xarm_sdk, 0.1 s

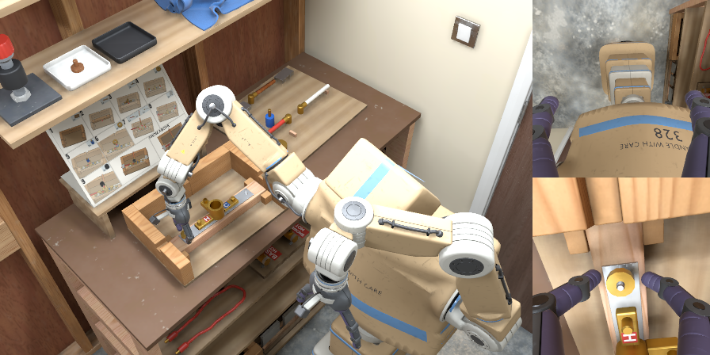R 222 -563 71, 0 0 -100, -21 -98 0, 41, tips 0 -29 146, 0 29 147. L 280 44 395, 0 0 -100, 0 -100 0, 126, tips 0 75 146, 0 -74 147. Base. Camera 739 390 1446, -46 -50 -74, -71 71 -4
right.set_servo_cartesian([222.1, -563.2, 71.4, 179.9, 0.0, -11.9])
right.set_gripper_position(276)
right.move_thumb(0.0, -28.7, 145.8)
right.move_index(0.0, 28.8, 146.8)
left.set_servo_cartesian([280.2, 44.1, 395.3, -179.9, 0.1, 0.0])
left.set_gripper_position(850)
left.move_thumb(0.0, 74.6, 146.0)
left.move_index(0.0, -74.1, 146.5)
base.move(0.0, 0.0, 0.0)

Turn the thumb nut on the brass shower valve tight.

right.set_servo_cartesian([218.5, -562.7, 70.8, 180.0, 0.0, -6.1])
right.move_thumb(0.0, -28.8, 145.8)
right.move_index(0.0, 29.4, 146.8)
left.set_servo_cartesian([280.1, 44.4, 395.4, -179.9, 0.1, 0.0])
base.move(0.2, -0.1, 0.0)
